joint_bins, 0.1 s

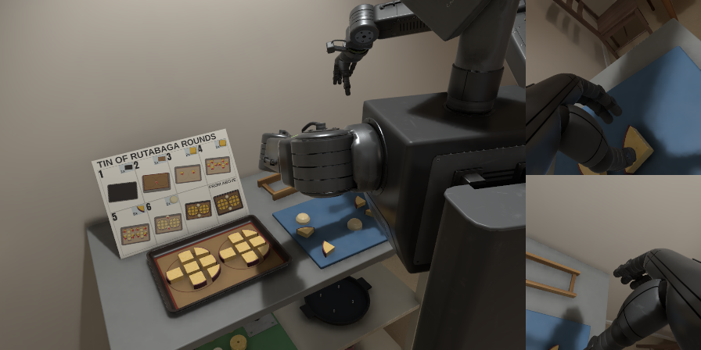R joints 123 12 -110 88 86 -69 77, 568 20 430, 0 0 -100, 100 0 0, 81, tips 13 -10 103, 18 89 104, 3 90 105, -11 90 102, -24 88 86. L joints 67 10 -104 75 57 -33 23, 508 -98 64, 1 0 -100, -52 85 0, 37, tips 12 -15 104, 20 -64 106, 5 -64 106, -8 -34 55, -18 -33 50. Torso joints 863. Base. Camera -439 359 781, 85 -9 -51, -14 -99 -6

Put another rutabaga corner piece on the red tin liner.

128 128 128 128 128 128 128 255 128 128 128 128 128 128 128 128 128 128 128 128 128 128 128 125 126 127 122 128 131 125 142 128 128 128 128 128 128 128 128 128 128 128 128 128 128 128 128 128 128 128
